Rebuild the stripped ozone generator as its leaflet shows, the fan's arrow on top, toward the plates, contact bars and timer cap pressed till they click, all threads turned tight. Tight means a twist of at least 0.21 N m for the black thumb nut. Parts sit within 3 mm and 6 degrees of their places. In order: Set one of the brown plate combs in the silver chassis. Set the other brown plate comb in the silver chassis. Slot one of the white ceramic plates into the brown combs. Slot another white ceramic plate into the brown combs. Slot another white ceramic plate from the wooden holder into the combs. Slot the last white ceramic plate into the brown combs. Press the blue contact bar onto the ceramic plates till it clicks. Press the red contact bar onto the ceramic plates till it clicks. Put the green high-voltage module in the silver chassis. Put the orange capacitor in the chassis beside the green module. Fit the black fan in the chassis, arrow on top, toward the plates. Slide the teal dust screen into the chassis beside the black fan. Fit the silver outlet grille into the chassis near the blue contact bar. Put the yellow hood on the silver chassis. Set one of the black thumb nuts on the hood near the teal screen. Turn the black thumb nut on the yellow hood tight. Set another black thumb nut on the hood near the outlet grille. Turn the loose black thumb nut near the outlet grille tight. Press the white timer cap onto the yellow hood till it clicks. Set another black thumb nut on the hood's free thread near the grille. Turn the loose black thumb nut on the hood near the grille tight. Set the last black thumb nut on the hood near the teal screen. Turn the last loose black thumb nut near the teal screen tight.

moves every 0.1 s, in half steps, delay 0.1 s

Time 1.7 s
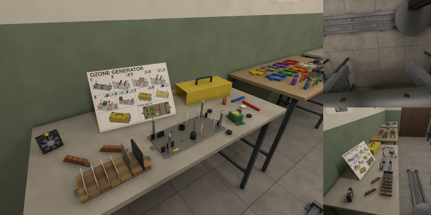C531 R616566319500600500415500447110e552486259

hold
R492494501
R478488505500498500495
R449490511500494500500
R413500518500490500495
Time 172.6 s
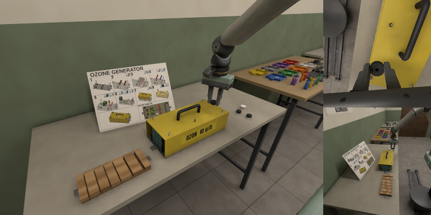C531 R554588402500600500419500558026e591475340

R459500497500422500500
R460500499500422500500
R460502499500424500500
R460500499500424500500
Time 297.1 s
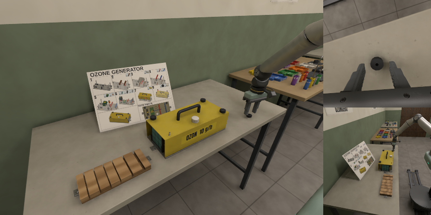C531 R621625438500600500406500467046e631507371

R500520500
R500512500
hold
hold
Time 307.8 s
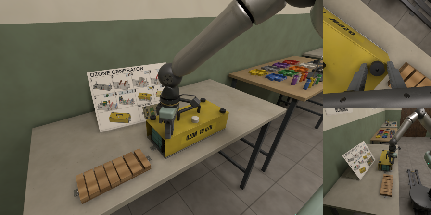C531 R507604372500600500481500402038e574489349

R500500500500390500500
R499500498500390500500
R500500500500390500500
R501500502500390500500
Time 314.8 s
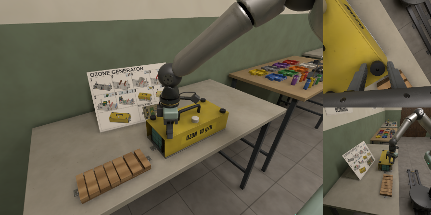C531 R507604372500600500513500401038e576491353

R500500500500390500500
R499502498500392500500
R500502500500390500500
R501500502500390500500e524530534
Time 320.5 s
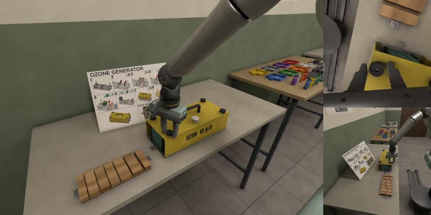C531 R507604372500600500413500550038e562485334

R502500499500390500500
R500500500500390500500
R500500500500390500500
R500500500500390500500
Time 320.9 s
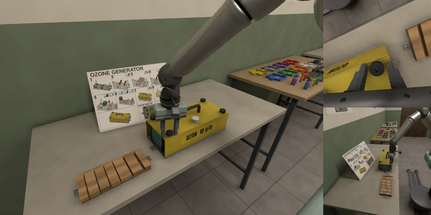C531 R507604372500600501405500468038e568486341

R500500500499390498500
R500502500499392498500e525516536
R500502500500392500500
R500500500498390501500
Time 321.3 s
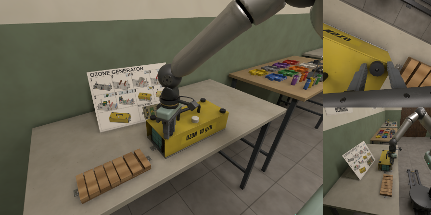C531 R507605372500600500461500408038e573489348

R500500500500390500500
R500500500500390500500
R502500499500390500500
R500500500500390500500e525524536
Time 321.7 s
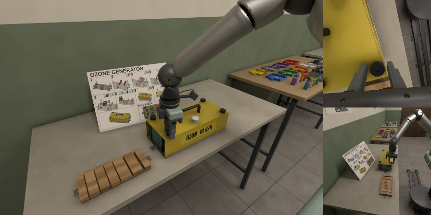C531 R507604372500600500543500410038e578493355

R500500500500392500500
R498500501500390500500
R500502500500390500500
R500502500500392500500
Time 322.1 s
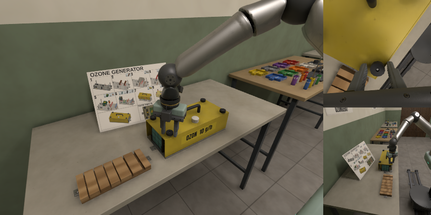C531 R507604372500600500596500473038e583498362

R500500500500390500500e520532529
R500500500500390500500
R500500500500390500500
R499500498500398500500
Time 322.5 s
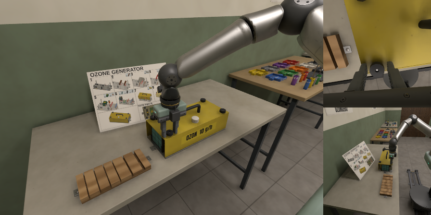C531 R507604372500600500584500553038e587504368

R500500500500438500500
R501500502500478500462
R500500500
hold
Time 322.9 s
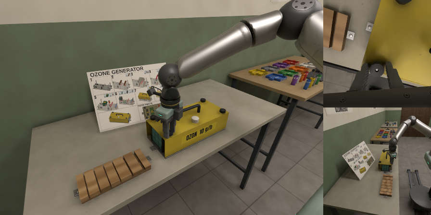C531 R507604372500600500557500582025e589508371

hold
R500500500500508500500
R500502500500548500500e496492495
R500502500500590500500
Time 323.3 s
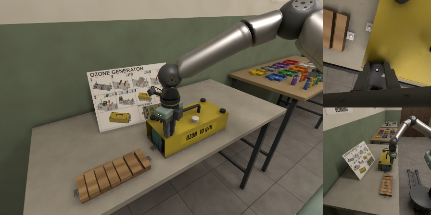C531 R507604372500600500563500577025e589508371

R500502500500606500500
R500502500500610500500
R500502500500610500500e484474476
R500502500500610500500
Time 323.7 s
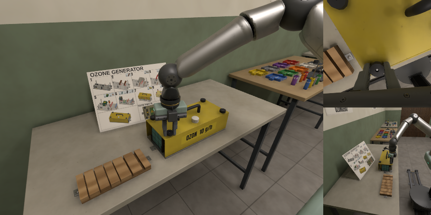C531 R507604372500600500600500507025e586502366

R500502500500610500500
R500502500500610500500
R498502501500610500500
R498502501500610500500
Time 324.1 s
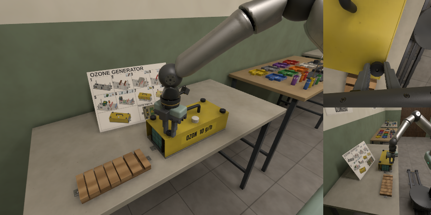C531 R507604372500600500572500430025e581496360

R498502501500610500500e480482471
R498502501500610500500
R498502501500610500500
R498502501500610500500
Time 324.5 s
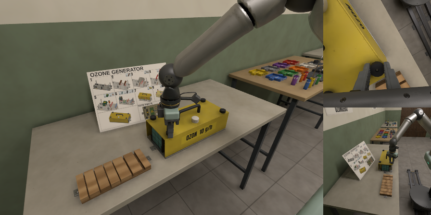C531 R507604372500600500495500400025e577491353

R498502501500610500500
R498502501500610500500e477490474
R499502503500610500500
R499502503500610500500
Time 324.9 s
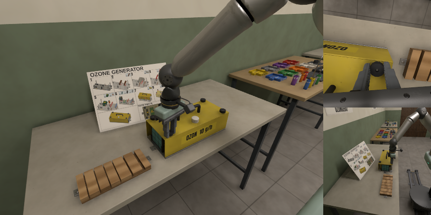C531 R507604372500600500422500438025e571488346

R499502503500610500500
R499502503500610500500
R499502503500610500500
R499502503500610500500
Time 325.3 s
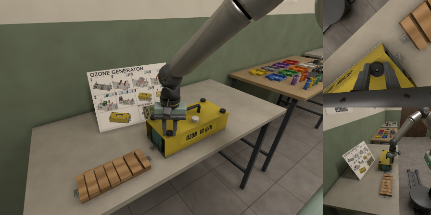C531 R507604372500600500401500517025e566486339

R499502503500610500500e480500477
R501502502500610500500
R501502502500610500500
R501502502500602500500
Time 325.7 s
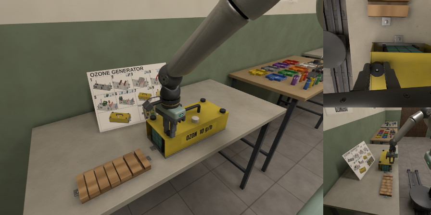C531 R507604372500600500447500585025e561485333

R501502502500562500500
R501502502500522500500
hold
hold
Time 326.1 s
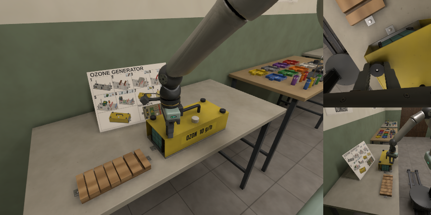C531 R507604372500600500484500599025e558485329

hold
R501502502500498500513
hold
hold
hold
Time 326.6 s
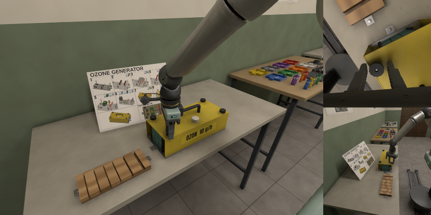C531 R507605372500600500484500599038e558485329

R500500500500492500500
R500500500500452500500
R500500500500412500500
R500500500500394500500
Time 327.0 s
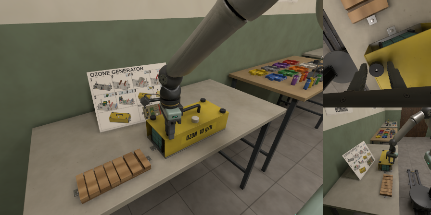C531 R507605372500600500468500595038e559485330

R499500498500390500500
R499500498500390500500e526504534
R500500500500390500500
R501500502500390500500
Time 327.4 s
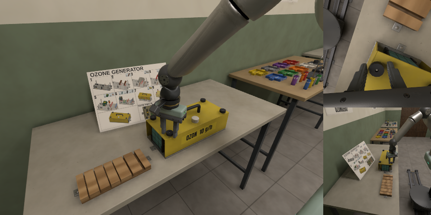C531 R507605372500600500409500541038e564486337

R500500500500390500500
R500500500500390500500
R500500500500390500500
R500500500500390500500e525512536
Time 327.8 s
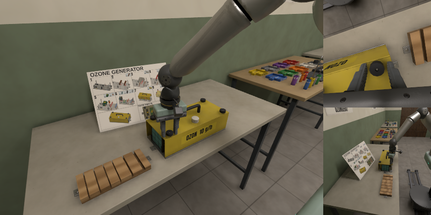C531 R507605372500600500409500458038e569487343

R500502500500390500500
R502502499500392500500
R499500498500392500500
R500500500500390500500
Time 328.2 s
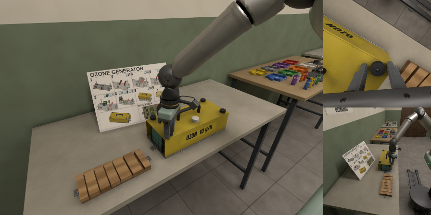C531 R507605372500600500471500404038e574490350

R500500500500390500500
R500500500500390500500e525524536
R500500500500390500500
R501502502500390500500
